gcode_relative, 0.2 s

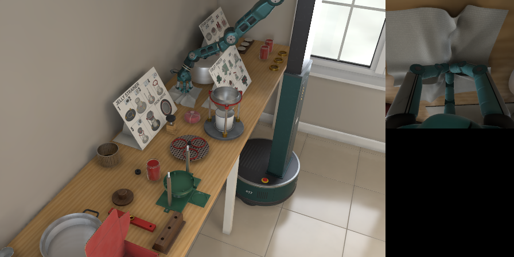R 528 233 813, 0 0 -100, -52 -86 0, 4, tips 0 -11 147, 8 5 146, -9 5 146. Base. Camera -516 2085 2144, 37 -70 -61, -88 -47 0

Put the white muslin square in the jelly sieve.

G91 G1 X0.0 Y0.0 Z0.0 A0.0 B0.0 C0.0 S0.0
M100 (thumb) 0.0 1.9 -0.5
M100 (index) -1.7 -1.1 -1.3
M100 (middle) 0.9 -0.5 -0.2
